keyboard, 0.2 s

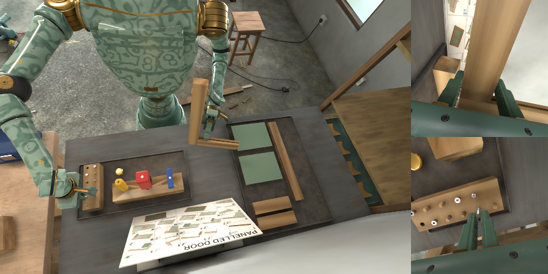R -363 855 141, 0 100 0, 14 0 -99, 8. L 92 820 374, -21 2 -98, -1 -100 -2, 49. Base. Camera 961, 10 90 43, 99 -11 0

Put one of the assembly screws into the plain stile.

R> d7 r29 w10 i2 e1 l2 x8 L> x10
